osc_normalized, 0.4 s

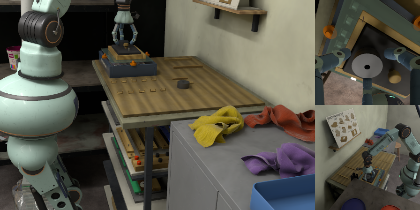R 377 374 133, -1 -1 -100, -1 -100 1, 64, tips 0 -40 146, 34 20 146, -35 20 146. Base. Camera -3 -1356 495, 29 88 -37, 95 -30 3

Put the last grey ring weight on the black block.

[0.000, 0.000, 0.106, 0.000, 0.000, 0.000, 0.10, 0.000, 0.000, 0.000, 0.000, 0.000, 0.000, 0.000, 0.000, 0.000, 0.000, 0.000, 0.000]
